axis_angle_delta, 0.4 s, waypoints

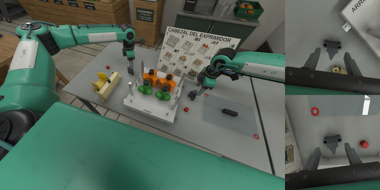R 552 -182 910, 0 0 -100, -100 -8 0, 59. L 635 280 908, 0 0 -100, -86 -51 0, 58. Base. Camera 122 23 1381, 51 17 -84, 32 -95 0

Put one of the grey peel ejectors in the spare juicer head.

right position: 0.0 0.0 -3.5; rotation: -0.69 -0.15 -0.71 0.7
left position: 0.0 0.0 0.0
base: 0.0 0.0 0.0
